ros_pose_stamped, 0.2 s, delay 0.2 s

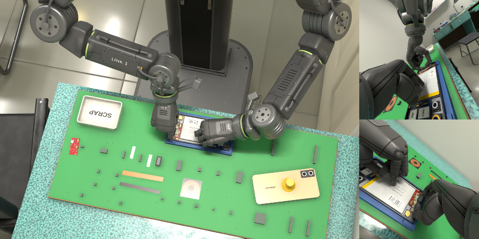R 412 41 26, -10 13 -99, 100 0 -10, 0, tips 15 29 90, 15 47 92, 5 38 53, -8 35 48, -18 35 43. L 415 119 36, 3 -40 -92, -29 87 -39, 0, tips 17 -37 67, 14 -43 105, 5 -36 63, -8 -34 55, -19 -33 50. Base. Camera 871 204 1462, -32 -10 -94, -22 98 -3
right_pose: {position: {x: 0.4122, y: 0.0414, z: 0.0258}, orientation: {x: -0.706, y: -0.704, z: -0.010, w: 0.078}}
right_gripper: {position: 0.0003}
right_thumb: {thumb_x: 0.0147, thumb_y: 0.0292, thumb_z: 0.0903}
right_index: {index_x: 0.0154, index_y: 0.0466, index_z: 0.0921}
right_middle: {middle_x: 0.0055, middle_y: 0.0375, middle_z: 0.0529}
right_ring: {ring_x: -0.0079, ring_y: 0.0350, ring_z: 0.0478}
right_little: {little_x: -0.0179, little_y: 0.0346, little_z: 0.0428}
left_pose: {position: {x: 0.4151, y: 0.1190, z: 0.0364}, orientation: {x: 0.148, y: -0.968, z: 0.202, w: 0.016}}
left_gripper: {position: 0.0000}
left_thumb: {thumb_x: 0.0174, thumb_y: -0.0368, thumb_z: 0.0675}
left_index: {index_x: 0.0140, index_y: -0.0425, index_z: 0.1052}
left_middle: {middle_x: 0.0048, middle_y: -0.0363, middle_z: 0.0628}
left_ring: {ring_x: -0.0080, ring_y: -0.0339, ring_z: 0.0552}
left_little: {little_x: -0.0191, little_y: -0.0327, little_z: 0.0501}
base: {forward: 0.0000, left: 0.0000, turn_left: 0.000}

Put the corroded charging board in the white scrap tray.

right_pose: {position: {x: 0.4099, y: 0.0415, z: 0.0282}, orientation: {x: -0.705, y: -0.702, z: 0.003, w: 0.095}}
right_gripper: {position: 0.0000}
right_thumb: {thumb_x: 0.0149, thumb_y: 0.0353, thumb_z: 0.0873}
right_index: {index_x: 0.0166, index_y: 0.0400, index_z: 0.0887}
right_middle: {middle_x: 0.0055, middle_y: 0.0377, middle_z: 0.0528}
right_ring: {ring_x: -0.0085, ring_y: 0.0356, ring_z: 0.0472}
right_little: {little_x: -0.0175, little_y: 0.0342, little_z: 0.0429}
left_pose: {position: {x: 0.4150, y: 0.1188, z: 0.0321}, orientation: {x: 0.148, y: -0.968, z: 0.200, w: 0.017}}
left_thumb: {thumb_x: 0.0177, thumb_y: -0.0372, thumb_z: 0.0672}
left_index: {index_x: 0.0135, index_y: -0.0456, index_z: 0.1054}
left_middle: {middle_x: 0.0048, middle_y: -0.0363, middle_z: 0.0627}
left_ring: {ring_x: -0.0080, ring_y: -0.0339, ring_z: 0.0551}
left_little: {little_x: -0.0186, little_y: -0.0324, little_z: 0.0508}
